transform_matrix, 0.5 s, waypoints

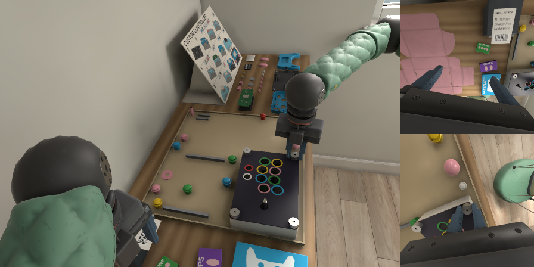R 630 -115 870, 0 0 -100, -99 -12 0, 22. L 742 394 1043, 0 0 -100, 0 -100 0, 110. Base. Camera 514 461 1447, 46 -61 -65, -84 -52 -11
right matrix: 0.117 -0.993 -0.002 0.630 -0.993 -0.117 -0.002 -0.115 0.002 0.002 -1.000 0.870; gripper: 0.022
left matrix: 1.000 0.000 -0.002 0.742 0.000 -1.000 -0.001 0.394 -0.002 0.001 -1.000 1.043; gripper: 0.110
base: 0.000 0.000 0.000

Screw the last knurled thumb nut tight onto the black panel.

right matrix: 0.643 -0.766 0.001 0.630 -0.766 -0.643 0.004 -0.115 -0.003 -0.003 -1.000 0.870; gripper: 0.032
left matrix: 1.000 0.000 -0.001 0.742 0.000 -1.000 -0.001 0.394 -0.001 0.001 -1.000 1.043
